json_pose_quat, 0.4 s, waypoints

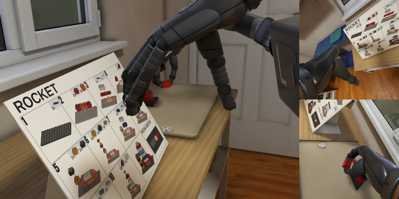R 453 -227 121, 0 0 -100, 86 51 0, 25, tips 15 27 124, 24 68 125, 7 67 125, -10 42 56, -22 42 51. L 399 422 279, 0 0 -100, -100 0 0, 96, tips 15 12 123, 21 -106 124, 4 -106 125, -13 -107 122, -28 -104 102. Base. Camera 400 788 406, 10 -94 -32, -99 -10 -3
{"right": {"position": [0.453, -0.227, 0.121], "rotation": [0.001, 0.494, 0.869, -0.001], "gripper": 0.025, "thumb": [0.015, 0.027, 0.124], "index": [0.024, 0.068, 0.125], "middle": [0.007, 0.067, 0.125], "ring": [-0.010, 0.042, 0.056], "little": [-0.022, 0.042, 0.051]}, "left": {"position": [0.399, 0.422, 0.279], "rotation": [0.001, 0.707, -0.707, -0.001], "gripper": 0.096, "thumb": [0.015, 0.012, 0.123], "index": [0.021, -0.106, 0.124], "middle": [0.004, -0.106, 0.125], "ring": [-0.013, -0.107, 0.122], "little": [-0.028, -0.104, 0.102]}, "base": [0.000, 0.000, 0.000]}

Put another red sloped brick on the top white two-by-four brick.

{"right": {"position": [0.478, -0.255, 0.138], "rotation": [0.004, 0.731, 0.682, -0.001], "gripper": 0.011, "thumb": [0.018, 0.058, 0.112], "index": [0.022, 0.051, 0.120], "middle": [0.006, 0.051, 0.119], "ring": [-0.010, 0.042, 0.057]}}
